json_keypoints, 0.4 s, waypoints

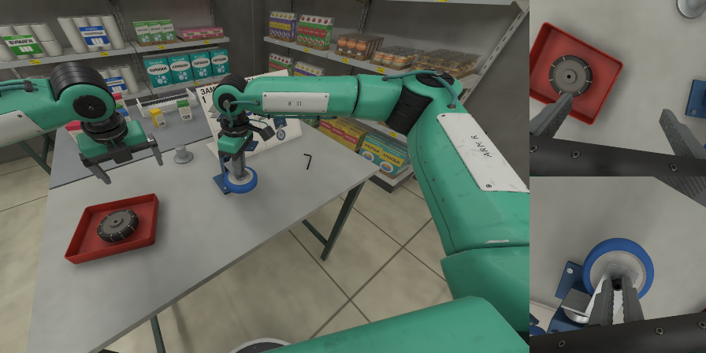R 576 -31 999, 0 1 -100, -85 52 1, 11. L 567 228 1050, 23 10 -97, 39 -92 0, 110. Base. Camera 137 -15 1376, 71 -15 -69, -20 -98 0
{"right": {"points": [576.7, -32.6, 1119.1, 589.7, -39.5, 999.0, 562.8, -23.1, 999.3]}, "left": {"points": [539.4, 215.6, 1166.0, 592.4, 168.0, 1049.7, 541.7, 287.3, 1050.0]}, "base": [0.0, 0.0, 0.000]}

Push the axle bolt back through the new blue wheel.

{"right": {"points": [575.4, -32.4, 1118.2, 574.9, -41.7, 998.1, 573.5, -21.7, 998.3]}, "left": {"points": [539.0, 215.3, 1166.1, 592.2, 167.9, 1049.9, 541.5, 287.1, 1050.2]}, "base": [-0.1, 0.0, 0.000]}
